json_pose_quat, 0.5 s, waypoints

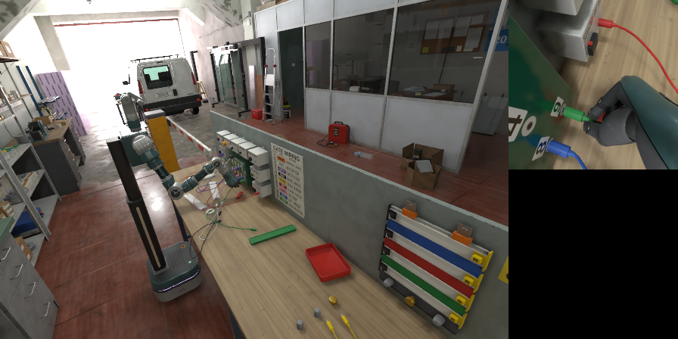R 564 -373 946, 54 34 -77, 2 -92 -39, 0, tips 15 41 124, 19 50 125, 6 44 72, -10 40 63, -21 39 57. Base. Camera 12 -1770 1763, 39 81 -44, 87 -48 -11
{"arm": {"position": [0.564, -0.373, 0.946], "rotation": [0.192, -0.941, 0.046, -0.275], "gripper": 0.000, "thumb": [0.015, 0.041, 0.124], "index": [0.019, 0.050, 0.125], "middle": [0.006, 0.044, 0.072], "ring": [-0.010, 0.040, 0.063], "little": [-0.021, 0.039, 0.057]}, "base": [0.000, 0.000, 0.000]}

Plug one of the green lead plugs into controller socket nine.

{"arm": {"position": [0.574, -0.373, 0.946], "rotation": [0.194, -0.940, 0.049, -0.277], "thumb": [0.016, 0.050, 0.121], "index": [0.019, 0.041, 0.121], "middle": [0.006, 0.044, 0.066], "ring": [-0.010, 0.040, 0.059], "little": [-0.021, 0.039, 0.054]}}
